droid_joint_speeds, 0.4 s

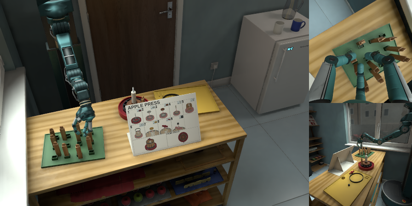R joints -2 53 66 1 -74 147, 722 -30 168, 17 -33 -93, -89 -45 -1, 26, tips 0 -21 152, 18 11 152, -19 11 153. Torso joints 631. Base. Camera 1909 -59 1344, -71 26 -65, 35 94 -1

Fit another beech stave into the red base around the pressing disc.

[0.15, 0.21, -0.63, 0.03, 0.44, -0.07, 0.83, 0.000, 0.000, 0.000, 0.000, 0.000, 0.000, 0.000, 0.000, 0.000, 0.000, 0.000, 0.000, 0.000]
